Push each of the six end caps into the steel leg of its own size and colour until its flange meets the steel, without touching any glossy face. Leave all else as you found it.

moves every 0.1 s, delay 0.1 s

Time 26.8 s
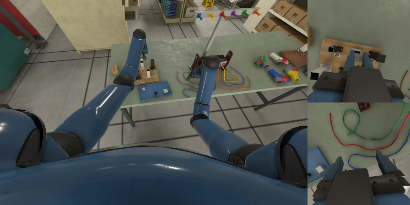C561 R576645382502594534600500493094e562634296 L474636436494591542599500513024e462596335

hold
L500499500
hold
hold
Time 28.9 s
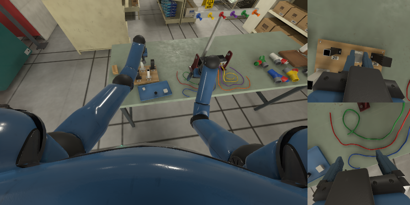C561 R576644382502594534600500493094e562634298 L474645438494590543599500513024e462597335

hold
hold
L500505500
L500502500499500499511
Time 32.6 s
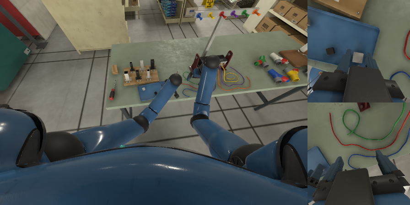C561 R575645382502594534600500493094e562634297 L522666376486591540595500532044e480632294

hold
L500500499500500500460
L500500500500500500460
L500499500501500500460
L500499500
L500500500500500500460
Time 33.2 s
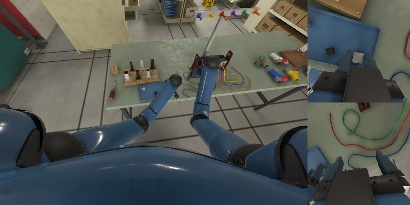C561 R575645382502594534600500493094e562634297 L522666376486590540595500532030e480633293

L500500500500500500470
L500498500
L498487500
L494474502500501500500
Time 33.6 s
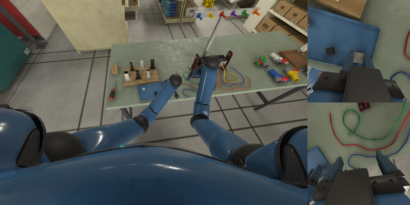C561 R575645382502594534600500493094e562634297 L522663376486590540595500532029e480632294

L483465506499502500500
L472461510499503500500
L463464514500503500500
L457471517500503501500
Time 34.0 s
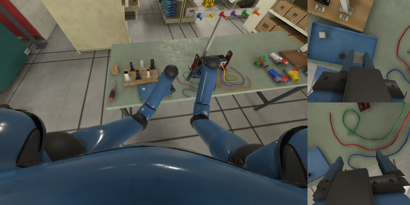C561 R575645382502594534600500493094e562634297 L511647380489591541596499528029e477631298

L454477518500503501500
L452481518500503500500
L451485518500503500500
L450487519500503500500
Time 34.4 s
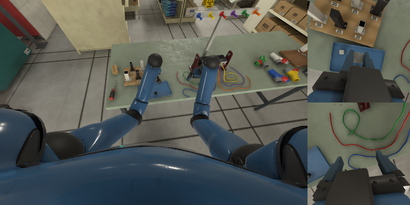C561 R575645382502594534600500493094e562634297 L490639388491591541597500523029e468630304

L450490519500503500500
L450492519500503500500
L449494519501503501500
L449496519501503501500
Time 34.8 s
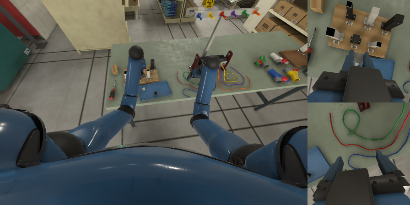C561 R575645382502594534600500493094e562634297 L467635397493591541598500518029e458629310

L449498519500503500500
L452499518500503500500
L463499513500502500500
L477499508500502500500
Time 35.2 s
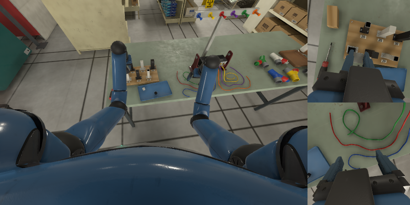C561 R576645382502594534600500493094e562634297 L447635405495591541599500514029e448626314

L490500504
hold
L500499499
hold
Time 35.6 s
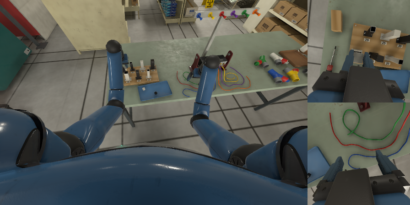C561 R575645382502594534600500493094e562634297 L444635406495591542599500513029e446625315

hold
L500500500
L500501500
L500508500
L500516500
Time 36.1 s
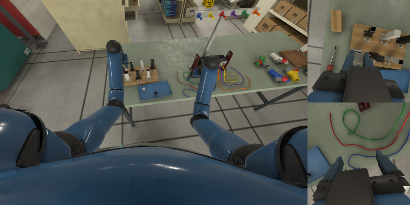C561 R575645382502594534600500493094e562634297 L444636406495591542599500513029e446626314

L500516500
L500512500
L500509500
L500507499
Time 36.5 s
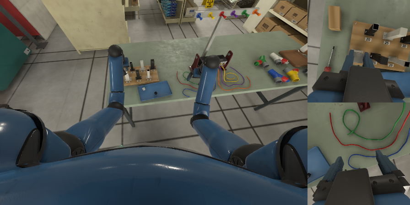C561 R576645382502594534600500493094e562634297 L444642406495591542599500513029e446628312

L500504499
hold
hold
L500505500
L500509500
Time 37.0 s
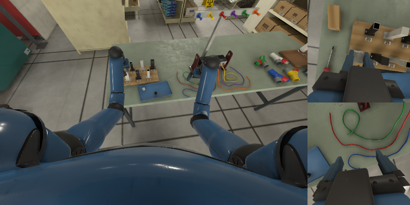C561 R575645382502594534600500493094e562634297 L444643406495591542599500513029e446628312

L500511500
L500512501
L500513501499500500500
L500513501
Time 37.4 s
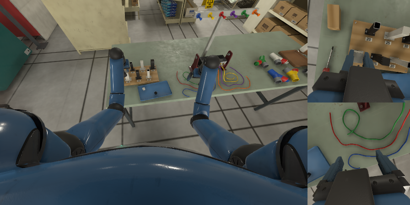C561 R575645382502594534600500493094e562634297 L444645407495590543599500513029e446629312

hold
L500509501
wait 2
L500505500
L500502500499500500511
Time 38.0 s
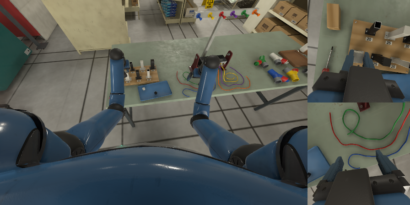C561 R575645382502594534600500493094e562634297 L444645407494590543599500513029e446629311

L500501499
hold
hold
L501498500
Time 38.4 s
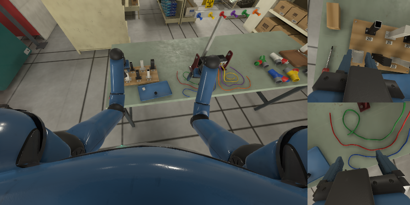C561 R575645382502594534600500493094e562634297 L444646406494591542599500513040e446629310

L504491497500499500500
L510485492499497500494
L523488483499495499500
L535495475498493499500
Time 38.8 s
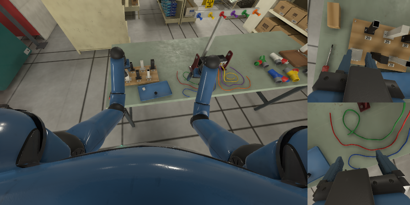C561 R576645382502594534600500493094e562634297 L448641403493591541599500516040e449630310

L539505471497491500500
L539513470497491500500
L537521472497491499500
L535526474498491499500
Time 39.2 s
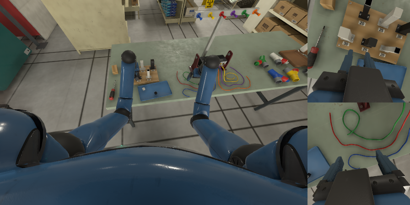C561 R575645382502594534600500493094e562634297 L464645391489592537596500529034e457634302

L531532477498491499500
L525535481497492499500
L516530487498494499500
L507521494499495499500
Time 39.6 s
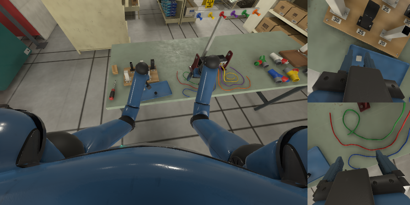C561 R575645382502594534600500493094e562634297 L476657382486594532592500540034e460638295

L501510498
L500502500
L500500500
hold
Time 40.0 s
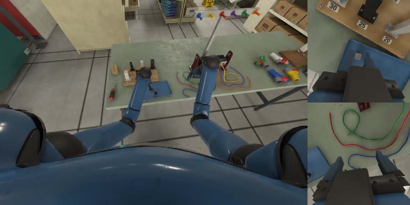C561 R576645382502594534600500493094e562634297 L478663380485594531590500544034e461639293

hold
L500504500
L500509500
L500507500
L500503500
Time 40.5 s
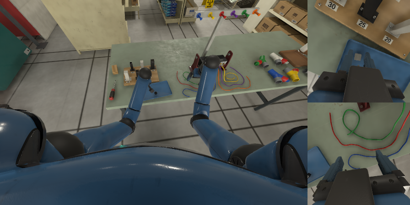C561 R576645382502594534600500493094e562634297 L478666380485594531590500544034e460639293

hold
hold
L500499500500500500466
hold
hold
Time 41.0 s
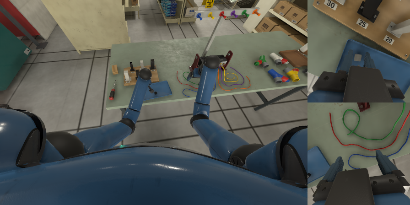C561 R575645382502594534600500493094e562634297 L478666381485594531590500544034e460639293

hold
hold
hold
L500498499
L500489500500501500500
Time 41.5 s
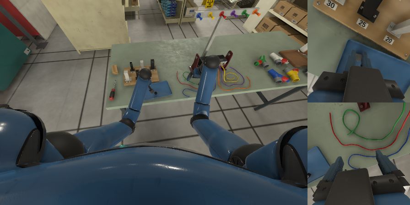C561 R575645382502594534600500493094e562634297 L478666381485594531590500544019e460639293

L500478502500502500500
L502468507500505500500
L504461512500508500500
L506461519499509500500
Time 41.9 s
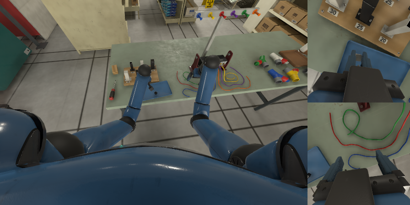C561 R576645382502594534600500493094e562634297 L478657382486594532592500540019e461637296

L509464526499509500500
L511470532500509500500
L512477537501509500500
L512485540501509500500
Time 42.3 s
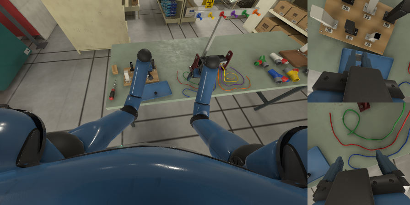C561 R575645382502594534600500493094e562634297 L483640395491594533597500525019e466624313

L512491540501508500500
L510496531501507500500
L506499520501505500500
L503500509
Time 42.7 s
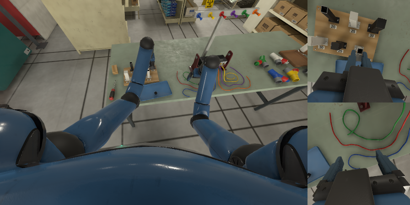C561 R575645382502594534600500493094e562634296 L487637409494594533599501515019e468615321

L501499502500501499500
hold
L500500499500500500500
hold
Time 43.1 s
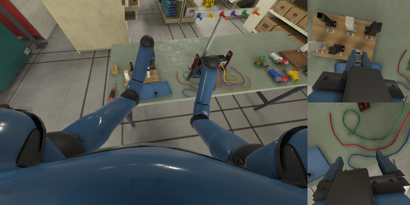C561 R576645382502594534600500493094e562634297 L488637412496594534599500513019e468613322

hold
L500505500
L499510500
L499511500
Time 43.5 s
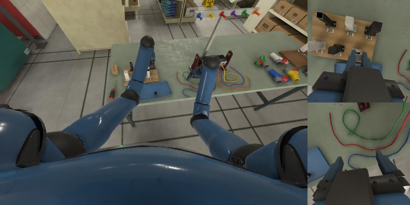C561 R575645382502594534600500493094e562634297 L488638412496594534599500513019e468614322

L500510500
L500509500
L500507500
L500504500
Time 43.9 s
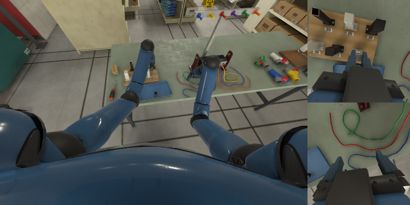C561 R575645382502594534600500493094e562634297 L488643412496594534599500513019e467615321

hold
hold
L500505500
L500509500
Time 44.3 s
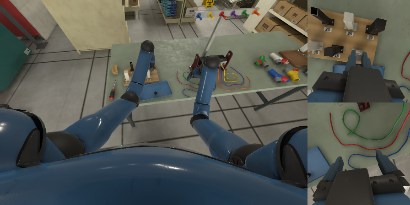C561 R576645382502594534600500493094e562634297 L488643412496594534599500513019e467616321

L500511500
L500512500
L500513501
L500513501
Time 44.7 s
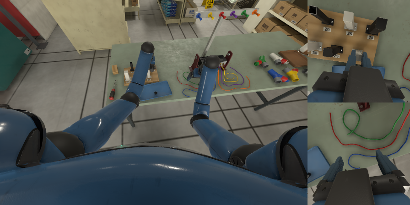C561 R576644382502594534600500493094e562634297 L488645413496594535599500513019e467616321

hold
L500509501
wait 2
L500505500
L500502500499500500511
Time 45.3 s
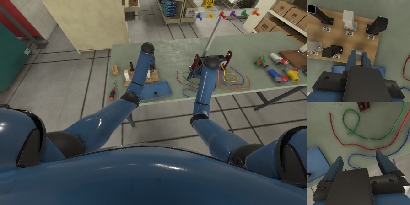C561 R576644382502594534600500493094e562634297 L488646413496594535599500513019e467616321

L500501499
hold
hold
L500500500
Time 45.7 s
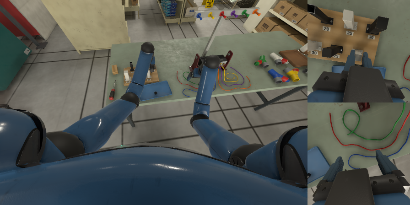C561 R575645382502594534600500493094e562634297 L488646412496594534599500513030e467616320

hold
L500498500
L501493497500502500500
L503488492500505500504
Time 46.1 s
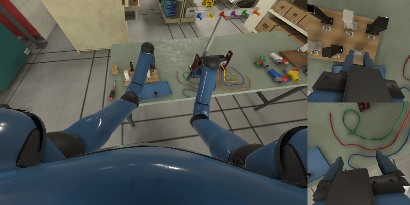C561 R575645382502594534600500493094e562634297 L488644411496594534599500512030e467616320

L507488481500510500500
L512491472500516500500
L514497467500518500500
L514503466500518500500
